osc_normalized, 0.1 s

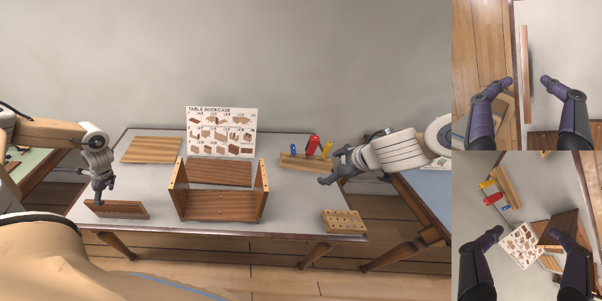R 558 -73 388, 50 23 -83, -86 21 -46, 80, tips 0 -49 146, 0 48 147. L 206 640 191, -14 30 -94, 91 42 0, 48, tips 0 32 146, 0 -32 146. Base. Head 28 44. Camera 88 42 809, 63 34 -70, 47 -88 0

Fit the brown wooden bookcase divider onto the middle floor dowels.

[0.000, 0.000, 0.000, 0.000, 0.000, 0.000, -0.27, 0.000, 0.000, 0.000, 0.000, 0.000, 0.000, -0.003, -0.001, -0.042, 0.000, 0.000, 0.000, 0.24, 0.000, 0.000, 0.000, 0.000, 0.000, 0.000, 0.000, 0.000, 0.000, 0.000, 0.000]
